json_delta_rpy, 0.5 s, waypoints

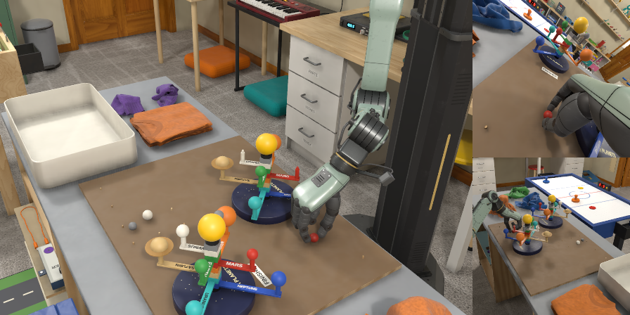R 381 444 794, 0 0 -100, 97 23 0, 7, tips 19 37 149, 21 75 150, 8 52 89, -13 49 80. Base. Camera 691 1274 1543, -13 -84 -53, -99 16 0

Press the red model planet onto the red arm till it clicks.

{"arm": {"position": {"x": -0.1, "y": 0.1, "z": 16.1}, "grip": 0.00, "thumb": {"thumb_x": 0.6, "thumb_y": 8.8, "thumb_z": -2.8}, "index": {"index_x": 0.9, "index_y": -9.2, "index_z": -3.1}, "middle": {"middle_x": 0.1, "middle_y": 0.2, "middle_z": -7.1}, "ring": {"ring_x": 0.0, "ring_y": 0.1, "ring_z": -6.4}}, "base": {"forward": 0.1, "left": 0.0, "turn_left": 0.0}}
